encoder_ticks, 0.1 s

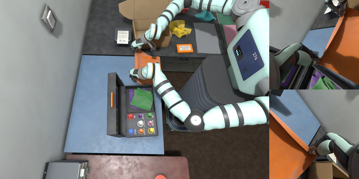R joints 59 54 -62 97 61 -81 86, 570 -224 87, -1 -8 -100, 100 -5 0, 0, tips 11 34 105, 18 39 104, 5 42 107. L joints 70 23 -64 76 62 -71 63, 581 -24 88, 0 0 -100, -90 43 0, 0, tips 14 -37 104, 19 -43 106, 3 -37 105. Torso joints 265. Base. Camera 601 379 870, -2 -39 -92, -100 1 2
2724,2664,1348,3155,2741,1122,3032,0,11,34,105,18,39,104,5,42,107,2849,2315,1322,2908,2758,1244,2762,0,14,-37,104,19,-43,106,3,-37,105,265,0,0,2048

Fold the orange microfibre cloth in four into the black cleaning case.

2729,2655,1348,3134,2741,1129,3018,0,15,59,94,16,25,97,4,31,101,2852,2311,1325,2886,2762,1255,2745,0,16,-58,93,15,-22,95,4,-30,100,265,0,0,2048
